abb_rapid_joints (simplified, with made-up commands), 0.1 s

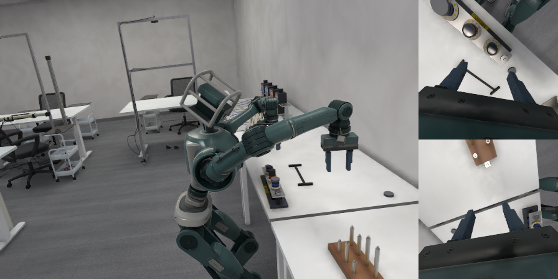R joints 140 40 -130 74 -55 97 114, 500 -315 267, 1 1 -100, -100 3 -1, 55. L joints 114 35 -79 119 -61 101 -62, 319 101 212, 0 0 -100, -51 86 0, 80. Torso joints 320. Base. Camera 167 -1314 747, -11 94 -32, 99 7 -11
T_ROB_R: MoveAbsJ [139.8,40.3,-129.5,74.0,-54.6,96.8,114.5], v10, fine, tool0;
T_ROB_R: g_MoveTo 55.0;
T_ROB_L: MoveAbsJ [113.5,35.4,-79.5,118.6,-60.9,101.2,-61.7], v10, fine, tool0;
T_ROB_L: g_MoveTo 80.0;
Set_torso [319.5];
Set_base [0.0,0.0,0.0];

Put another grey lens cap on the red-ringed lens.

T_ROB_R: MoveAbsJ [139.9,40.4,-129.5,74.1,-54.6,96.7,114.5], v400, fine, tool0;
Set_base [0.0,0.0,6.6];
